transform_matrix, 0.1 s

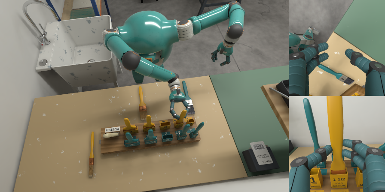R 610 106 182, 100 -1 -6, -1 -100 1, 17, tips 0 -17 143, 12 18 146, -12 17 145. L 278 425 178, -1 0 -100, 85 52 -1, 33, tips 0 26 145, 12 -25 147, -12 -25 147. Base. Camera 906 -91 1010, -48 2 -88, 12 99 -5
right matrix: 0.060 -0.010 0.998 0.610 0.011 -1.000 -0.010 0.106 0.998 0.011 -0.060 0.182; gripper: 0.017; thumb: 0.000 -0.017 0.143; index: 0.012 0.018 0.146; middle: -0.012 0.017 0.145
left matrix: -0.519 0.855 -0.010 0.278 0.855 0.519 0.002 0.425 0.007 -0.007 -1.000 0.178; gripper: 0.033; thumb: 0.000 0.026 0.145; index: 0.012 -0.025 0.147; middle: -0.012 -0.025 0.147
base: 0.000 0.000 0.000

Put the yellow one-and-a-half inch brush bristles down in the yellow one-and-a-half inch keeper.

right matrix: 0.060 -0.010 0.998 0.610 0.010 -1.000 -0.010 0.106 0.998 0.011 -0.060 0.177; gripper: 0.002; thumb: 0.000 0.001 0.135; index: 0.012 0.002 0.140; middle: -0.012 0.004 0.140
left middle: -0.012 -0.025 0.146
